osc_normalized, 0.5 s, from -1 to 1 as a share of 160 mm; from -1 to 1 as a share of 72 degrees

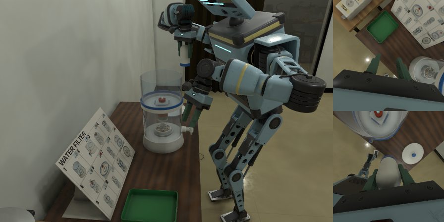R 320 -87 455, -1 0 -100, 53 -85 0, 53. L 454 353 312, 39 9 -91, 23 -97 0, 44. Base. Camera 720 1090 761, -21 -86 -46, -97 25 -3

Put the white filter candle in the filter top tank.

[0.518, 0.332, 0.125, -0.001, -0.001, 0.085, 0.21, 0.000, 0.000, 0.000, 0.000, 0.000, 0.000, 0.20, 0.000, 0.000, 0.000]
